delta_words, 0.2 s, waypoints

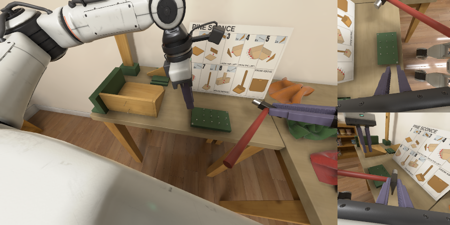R 343 281 232, -60 50 62, 72 1 69, 21. L 75 292 273, 29 96 -4, -10 -1 -99, 20. Base. Head 20 52. Camera 416, 0 79 62, 100 0 0

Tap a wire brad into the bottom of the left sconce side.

R left 36 down 4 away 46 ccw 12 close 20 L right 21 down 27 near 6 cw 4 tipright 5 B500500500 E499500
